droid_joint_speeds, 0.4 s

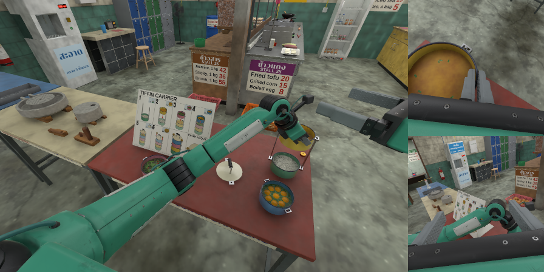R joints 45 32 -9 137 -115 69 16, 509 -127 483, 63 78 -7, 78 -63 -2, 110. L joints 60 -3 -43 71 -123 73 -21, 716 -170 225, 25 -69 -68, -94 -34 0, 5. Torso joints 592. Base. Camera 137 26 644, 73 25 -63, 32 -95 0

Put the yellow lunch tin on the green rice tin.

[0.00, 0.00, 0.00, 0.00, 0.00, 0.00, 0.00, 0.00, -0.08, 0.00, -0.02, -0.02, -0.02, -0.07, -0.05, 1.00, 0.000, 0.000, 0.000, 0.000]
